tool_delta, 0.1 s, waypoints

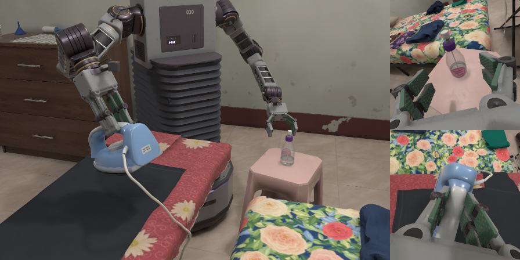R -201 345 871, 44 84 -31, -60 2 -80, 31. L 370 638 1489, 6 46 -88, -100 0 -7, 95. Camera 781, -1 39 92, 100 2 0

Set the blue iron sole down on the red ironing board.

R465559507482500528469 L500500501500500499500
